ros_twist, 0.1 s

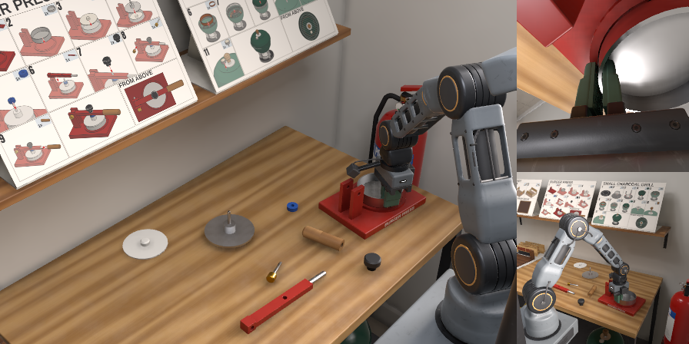R 405 -213 48, -1 1 -100, 86 -50 -1, 6. Base. Camera -263 987 1068, 55 -60 -57, -74 -68 0

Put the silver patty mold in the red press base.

twist: {linear: {x: 0.000, y: -0.004, z: -0.024}, angular: {x: 0.00, y: 0.00, z: 0.00}}
gripper: {position: 0.000}
cmd_vel: {linear: {x: 0.000, y: 0.000}, angular: {z: 0.00}}
